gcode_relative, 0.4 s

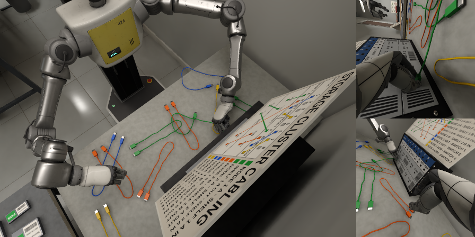R 620 -352 193, 13 22 -97, 67 70 25, 14, tips 15 29 134, 16 72 136, 7 47 80, -11 43 72. L 756 140 66, 72 -5 -69, 3 100 -4, 3, tips 16 -37 134, 17 -65 135, 7 -49 68, -11 -47 60. Base. Camera 830 -220 941, -29 24 -93, 65 76 -1

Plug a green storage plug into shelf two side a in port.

T2 G91 G1 X-0.5 Y-0.1 Z-2.4 A0.0 B0.0 C0.0 S0.0
